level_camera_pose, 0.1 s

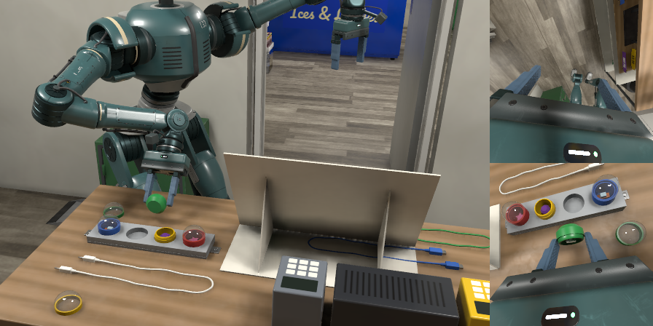R -209 657 1147, -15 74 -66, -98 -1 21, 50. L 302 396 1506, 0 100 0, -73 0 -69, 110. Base. Camera 1492, 0 43 90, 100 -1 0
R448664537485574434402499521050 L575599626500600500427500431110 B500500500

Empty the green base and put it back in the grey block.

R448666537483562424402499521048
